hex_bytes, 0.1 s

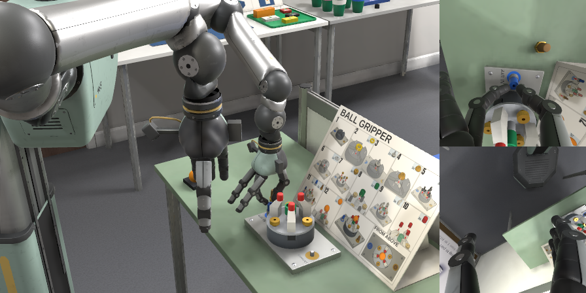R -42 501 792, 0 100 0, 5 0 100, 126, tips 0 -75 145, 23 74 147, 0 74 147, -23 74 147. L 95 825 1279, -1 100 0, 90 1 44, 9, tips 0 15 145, 23 -102 129, 0 -13 147, -23 -102 129. Base. Camera 897, -2 46 89, 100 4 0

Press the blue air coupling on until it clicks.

800800800800800800000800800800800800800800800800800800800800800800800800800FFF8007EC800800800800800815801800800800800800800
